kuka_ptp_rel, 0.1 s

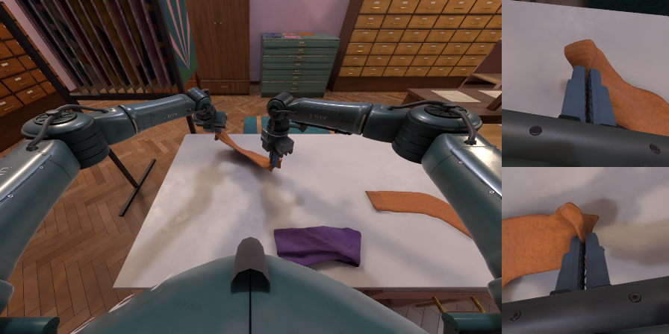R joints 89 18 -98 71 -88 81 -68, 546 -83 880, 0 0 -100, -86 -51 0, 4. L joints 87 19 -97 54 -106 52 -147, 718 137 907, 55 -9 -83, -16 -99 0, 4. Torso joints 365. Base. Head 0 45. Camera 111 0 1295, 71 0 -71, 0 -100 0

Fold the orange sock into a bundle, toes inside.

R: PTP_REL {A1 0.70, A2 0.16, A3 0.39, A4 0.14, A5 0.44, A6 0.80, A7 -0.05}
R: GRIP(5.8)
L: PTP_REL {A1 0.05, A2 -0.09, A3 0.06, A4 -0.17, A5 0.10, A6 0.09, A7 -0.15}
L: GRIP(5.5)
